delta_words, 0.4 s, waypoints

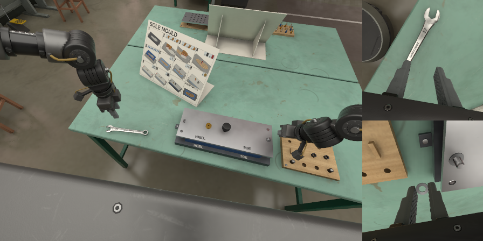R 437 623 317, 6 89 44, -99 -1 15, 19. L -273 565 392, 0 100 0, -14 0 99, 38. Base. Head 9 59. Camera 1513, 0 85 52, 100 0 0

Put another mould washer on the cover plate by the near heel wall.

R left 142 up 10 away 68 tipnear 10 ccw 6 tipright 1 close 18 L right 0 tipaway 0 B500500500
